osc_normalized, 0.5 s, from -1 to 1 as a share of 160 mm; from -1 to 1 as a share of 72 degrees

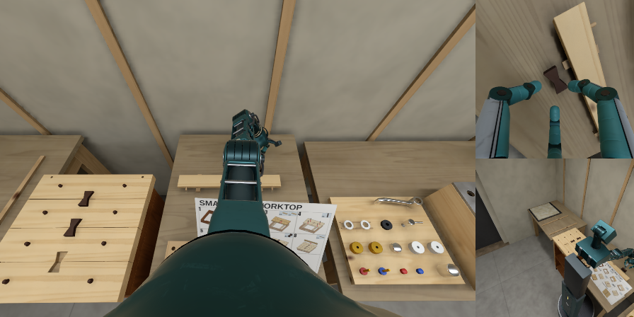R 626 -114 79, -16 0 -99, -51 86 8, 51, tips 0 -34 152, 29 17 152, -29 17 153. Base. Camera 102 -4 821, 58 -3 -82, -6 -100 0

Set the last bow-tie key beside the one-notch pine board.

[0.000, -0.002, -0.150, 0.000, 0.000, 0.000, 0.31, 0.000, 0.000, 0.000, 0.000, 0.000, 0.000, 0.000, 0.000, 0.000, 0.000, 0.000, 0.000]
